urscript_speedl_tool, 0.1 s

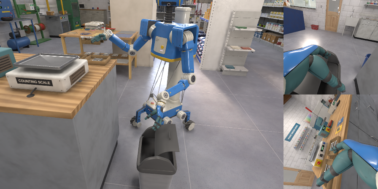R -375 295 1554, 27 -12 -96, -89 36 -29, 96, tips 15 -12 123, 21 106 124, 4 106 125. L 74 726 925, -67 67 -32, -43 0 90, 96, tips 15 13 123, 21 -106 124, 4 -106 125. Base. Camera 1314, 1 48 88, 100 -2 0

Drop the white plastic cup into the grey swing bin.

speedl(in_tool([0.000, 0.000, 0.000, 0.00, 0.00, 0.00]), a=5) # right
rq_move(0) # right
set_thumb([0.000, 0.000, 0.000]) # right
set_index([0.000, 0.000, 0.000]) # right
set_middle([0.000, 0.000, 0.000]) # right
speedl(in_tool([0.076, 0.073, -0.209, 0.00, 0.00, 0.00]), a=5) # left
rq_move(0) # left
set_thumb([0.000, 0.000, 0.000]) # left
set_index([0.000, 0.000, 0.000]) # left
set_middle([0.000, 0.000, 0.000]) # left
set_base([0.000, 0.000, 0.00])
